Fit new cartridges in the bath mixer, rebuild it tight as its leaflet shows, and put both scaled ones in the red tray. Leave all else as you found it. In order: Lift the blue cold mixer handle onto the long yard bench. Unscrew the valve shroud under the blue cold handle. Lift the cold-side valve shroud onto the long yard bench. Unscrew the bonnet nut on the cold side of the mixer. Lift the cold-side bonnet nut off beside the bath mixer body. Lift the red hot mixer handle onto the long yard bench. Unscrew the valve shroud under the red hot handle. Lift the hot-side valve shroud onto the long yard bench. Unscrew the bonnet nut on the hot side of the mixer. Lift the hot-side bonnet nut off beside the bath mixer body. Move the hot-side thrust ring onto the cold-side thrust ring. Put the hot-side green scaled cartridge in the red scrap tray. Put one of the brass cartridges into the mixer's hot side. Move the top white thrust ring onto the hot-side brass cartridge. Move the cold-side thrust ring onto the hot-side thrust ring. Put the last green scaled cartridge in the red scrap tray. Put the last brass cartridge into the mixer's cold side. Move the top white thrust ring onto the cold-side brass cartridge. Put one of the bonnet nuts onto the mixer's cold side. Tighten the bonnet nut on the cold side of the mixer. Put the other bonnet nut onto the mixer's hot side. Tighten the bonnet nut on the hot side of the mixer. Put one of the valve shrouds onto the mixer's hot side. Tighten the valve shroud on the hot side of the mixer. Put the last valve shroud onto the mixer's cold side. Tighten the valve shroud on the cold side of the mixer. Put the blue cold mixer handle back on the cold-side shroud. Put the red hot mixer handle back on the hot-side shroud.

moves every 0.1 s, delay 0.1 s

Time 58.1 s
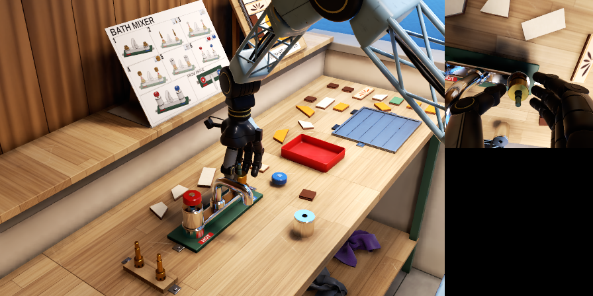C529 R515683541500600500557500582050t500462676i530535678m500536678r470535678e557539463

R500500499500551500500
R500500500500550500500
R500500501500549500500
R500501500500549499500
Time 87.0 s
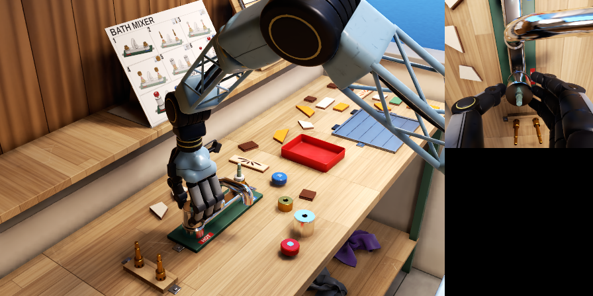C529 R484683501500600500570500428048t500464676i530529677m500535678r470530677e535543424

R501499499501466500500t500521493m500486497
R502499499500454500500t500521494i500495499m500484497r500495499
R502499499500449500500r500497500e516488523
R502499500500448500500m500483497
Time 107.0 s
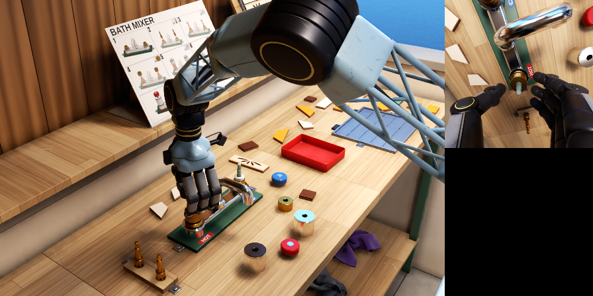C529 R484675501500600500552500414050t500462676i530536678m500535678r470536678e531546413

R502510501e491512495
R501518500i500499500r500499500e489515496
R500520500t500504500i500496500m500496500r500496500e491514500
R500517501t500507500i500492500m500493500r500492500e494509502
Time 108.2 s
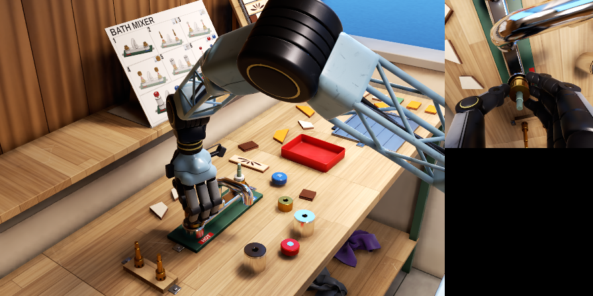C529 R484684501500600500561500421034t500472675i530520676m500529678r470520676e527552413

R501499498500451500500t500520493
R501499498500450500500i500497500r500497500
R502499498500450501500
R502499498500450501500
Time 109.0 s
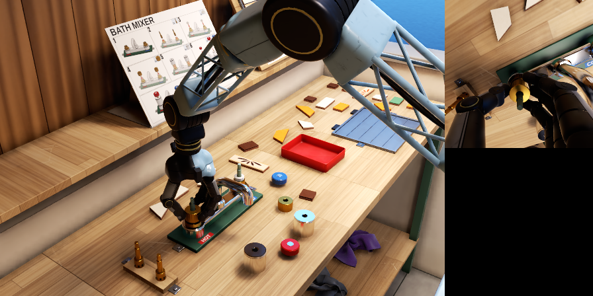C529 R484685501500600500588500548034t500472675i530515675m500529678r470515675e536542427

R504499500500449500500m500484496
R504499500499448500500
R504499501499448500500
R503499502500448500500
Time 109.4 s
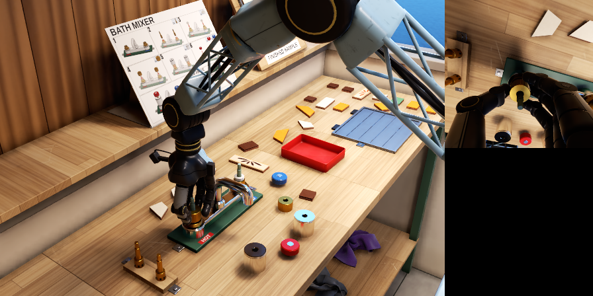C529 R484685500500600500524500597034t500473675i530515675m500530678r470515675e544538438

R503499502500448500500
R503498503500448500500
R502499503499448500500t500520493i500498500m500481495r500499500
R502499503499448500500
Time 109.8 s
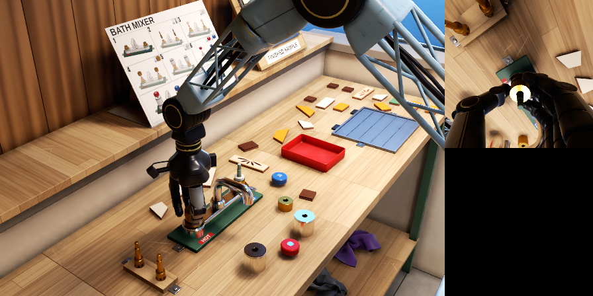C529 R484684500500600501460500592034t500473675i530515675m500530678r470515675e548536444

R501498504500448500500
R501498504500447500500
R500498503500446500500
R499498503500447500500
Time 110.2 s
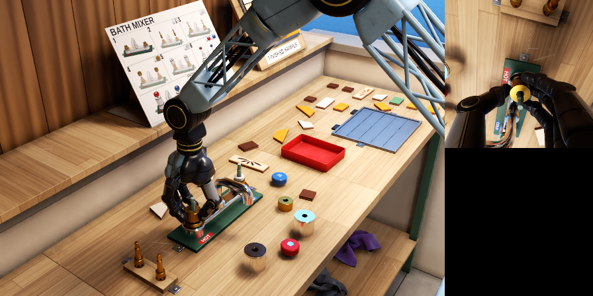C529 R485684500500600500408500539033t500473675i530513675m500530678r470514675e554535453

R499498503500447500500
R498499503500448500500
R498498503500448500500
R498498502500448500500
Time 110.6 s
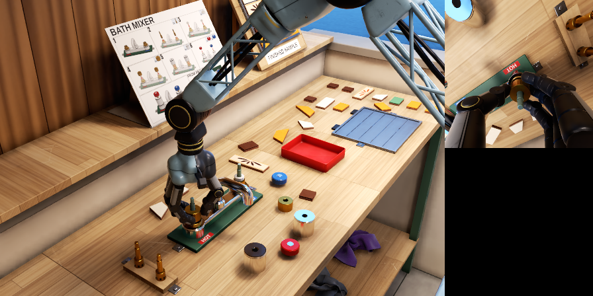C529 R485684501500600500406500466033t500473675i530513675m500530678r470514675e560535462

R498499501500448500500
R497499501500448500500
R497498500500447500500
R497498499500447500500
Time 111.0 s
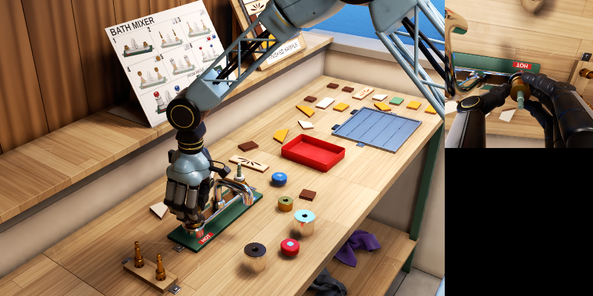C529 R485684501500600500454500411033t500473675i530513675m500530679r470514675e566537471

R498499499500448500500
R498498498501449500500
R498498498501450500500
R499499498500450500500
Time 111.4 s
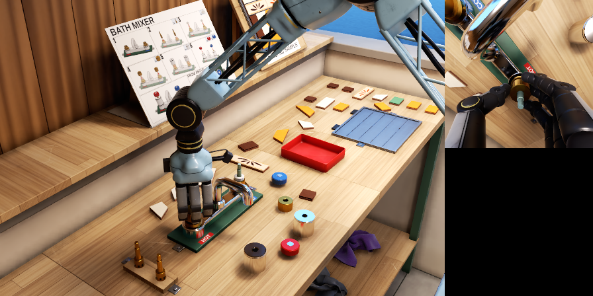C529 R484684501500600500526500403033t500473675i530513675m500530679r470514675e571541479

R500499498500450500500
R500498497500449501500t500515495m500485496
R500498497500449501500t500505499m500495499
R501499498500450500500t500500499m500501500
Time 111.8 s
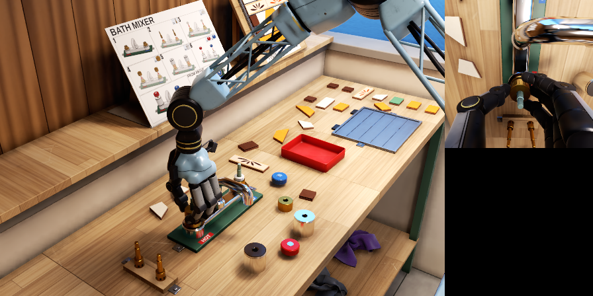C529 R484684501500600500588500453034t500472676i530513675m500530679r470514675e577547490

R501499498500461500500t500500499i500501500r500501500
R501499499500480500500t500500499i500502500m500501500r500502500
Rm500502500
Rt500499500i500504500m500503500r500504500
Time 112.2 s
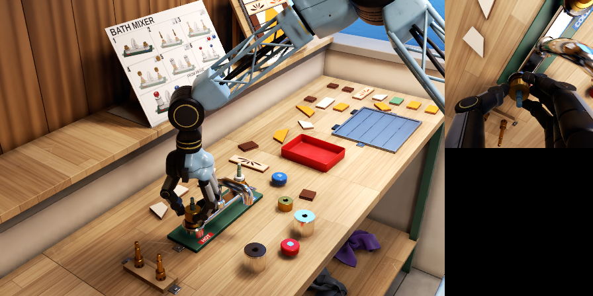C529 R484684501500600500599500486038t500469676i530514675m500531679r470515675e579549493

Rt500495500i500511502m500506500r500511502
Rt500490500i500518502m500507499r500517502
R500500500500510500500t500490500i500516502m500505499r500515502
R500500500500529500500t500495500i500511501m500501499r500510501
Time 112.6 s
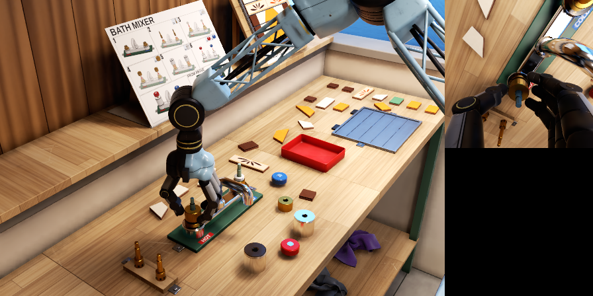C529 R484684501500600500599500485051t500463676i530527677m500537678r470528677e580549493

R499500499500544500500t500501500i500505501m500499500r500505501
R499499499500549500500t500502500i500503501m500498500
R500499500500550500500m500498500
R500499501500549500500m500498500
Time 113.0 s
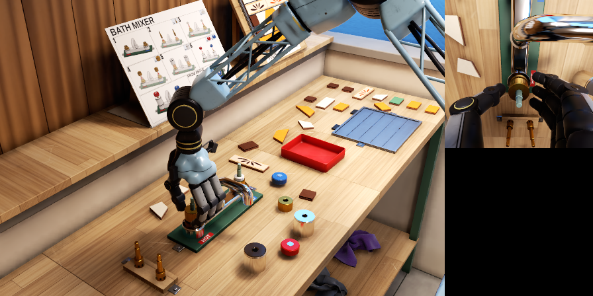C529 R484684501500600500565500424052t500462676i530535678m500537678r470535678e575544485

R500499500500549500500r500501500
R500500500500549500500
R501500499500550500500
R500500500500551500500
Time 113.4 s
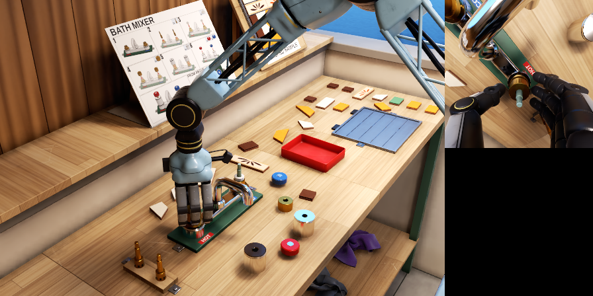C529 R484684501500600500508500400051t500462676i530535678m500536678r470535678e571541479

R500499500500551500500
R500500500500551500500
R500500500500551499500
R500500500500551499500
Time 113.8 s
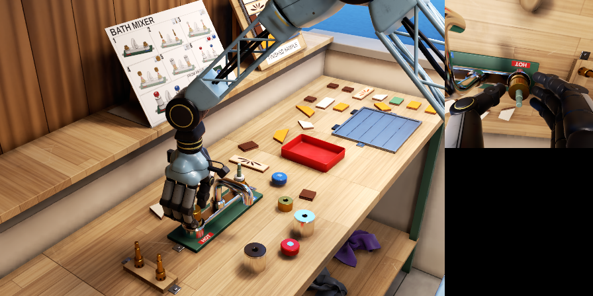C529 R484684501500600500438500421050t500462676i530535678m500536678r470535678e565537470

R500499500500551500500
R501500500500551500500
R500500500500551500500
R500500500500551500500
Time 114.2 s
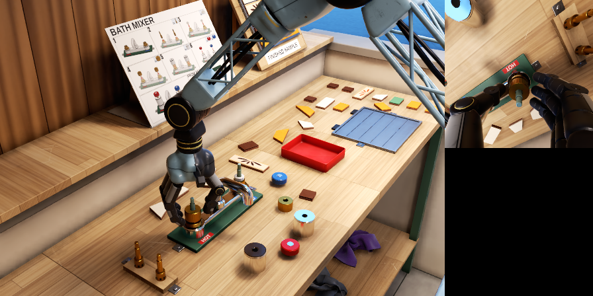C529 R484684501500600500401500484050t500462676i530535678m500536678r470535678e560536462

R500499500500551500500
R501500500500551500500
R500500500500551500500
R500500500500551500500
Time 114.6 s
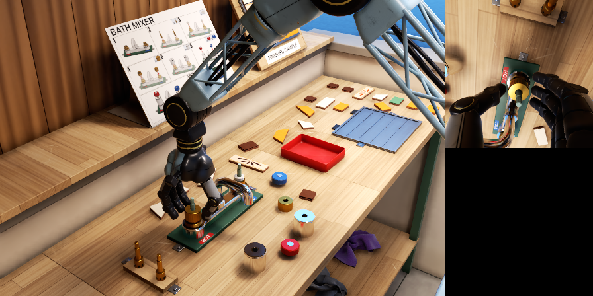C529 R484684501500600500417500556050t500462676i530535678m500536678r470535678e554535454

R500500499500551500500
R500500499500551500500
R500500500500551500500
R500500500500551500500
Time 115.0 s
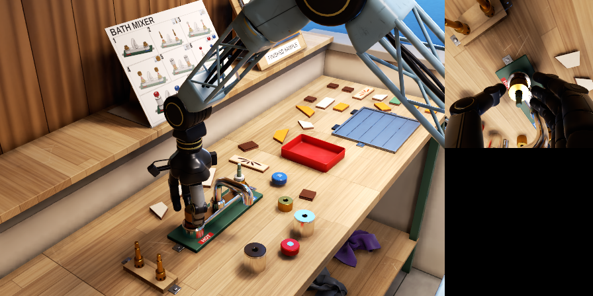C529 R484684501500600500477500597050t500462676i530535678m500536678r470535678e549536445

R500501500500551500500
R500501500500551499500e484508476
R501500500500551499500
R500500500500551500500
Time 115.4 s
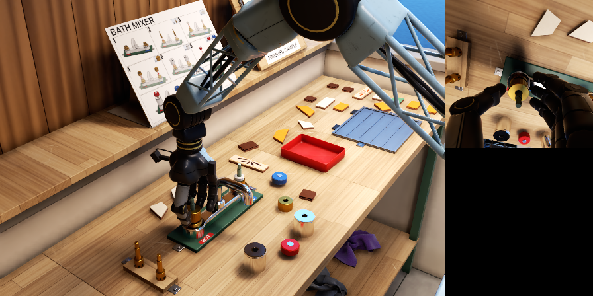C529 R484684501500600500549500587050t500462676i530535678m500536678r470535678e543538436

R500500500500550500500
R500500500500549500500
R500500500500549500500
R500500500500549500500
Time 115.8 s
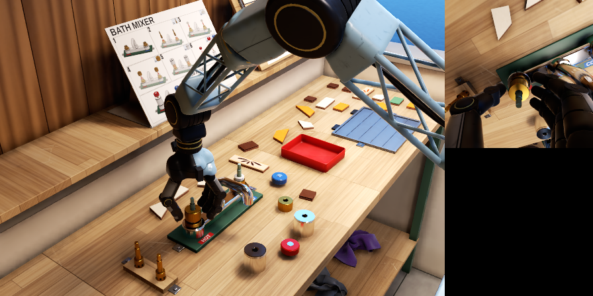C529 R484684501500600500595500532050t500462676i530535678m500536678r470535678e537542428

R500500500500549500500
R500500500500549499500
R501501500500549499500t500501500i500499500m500499500r500499500
R500501500500548500500t500505500i500495500m500496500r500496500
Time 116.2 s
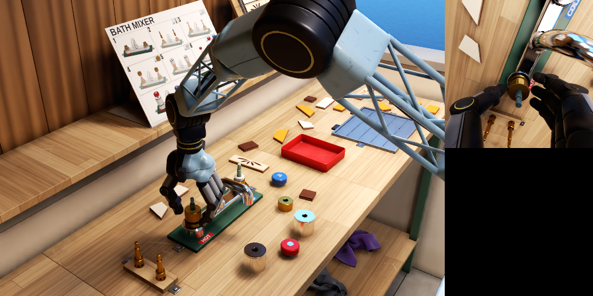C529 R484684501500600500593500462050t500462676i530535678m500536678r470535678e532546420

R500501500500548500500t500508500i500492500m500492500r500492500e487516480
R500500500500540500500t500510500i500495500m500490500r500490500
R500500500500522500500t500505500i500495500m500495500r500496500
R501499500500507500500t500499500i500495500m500501500r500496500
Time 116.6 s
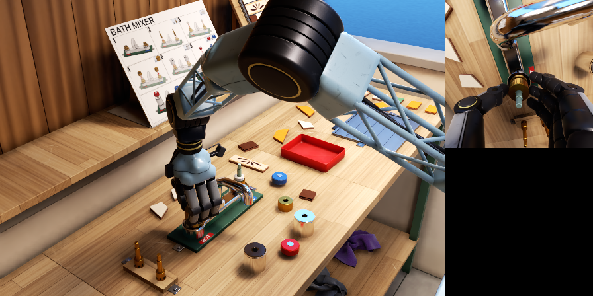C529 R484684501500600500552500415037t500469676i530528678m500530679r470527678e527552412

R501500501t500506498i500497499m500496498r500499499
Rt500515495i500494498m500491497r500495498
R500500500500492500500t500518494i500494498m500490497r500494498
R501500499500475500500t500510498i500498500m500493499r500498500
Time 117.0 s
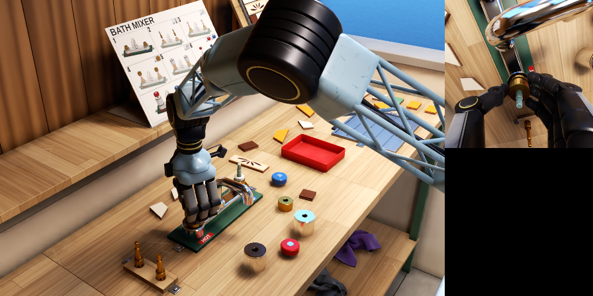C529 R484684501500600500552500415036t500471675i530523677m500530678r470524676e527553412

R501499499500460500500t500510497m500491498r500499500
R501499499500452500500t500512497i500499500m500489498r500499500
R501499499500450500500t500514496i500498499r500498500
R501499499500449500500t500515495i500497499m500488497r500497499
